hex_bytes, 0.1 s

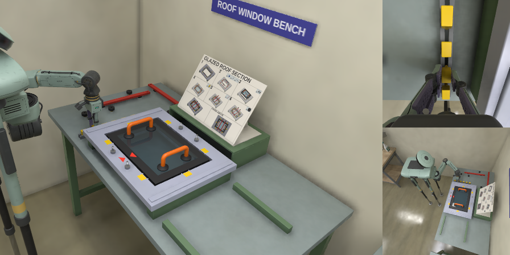R -401 904 1394, 0 100 1, 63 0 -77, 19. Base. Camera 953, 5 53 85, 100 -8 0

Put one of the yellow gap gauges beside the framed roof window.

7FD8277227FF803847E8D800800800
